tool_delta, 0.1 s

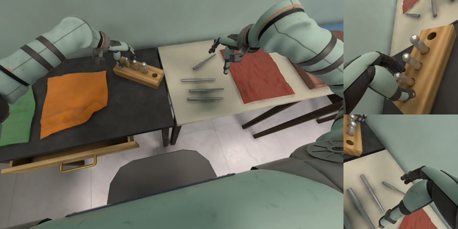R 175 350 346, 0 100 0, -37 0 93, 81, tips 13 -10 103, 18 89 104, 3 90 105. L -174 453 424, 3 100 1, -76 3 -64, 41, tips 13 -12 105, 20 -66 106, 6 -66 106. Base. Camera 1295, 4 93 38, 100 -4 0

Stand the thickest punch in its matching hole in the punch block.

Rt500500500i500500500m500500500 L500500499500500500501t500500500i500499500m500499500 B500500500
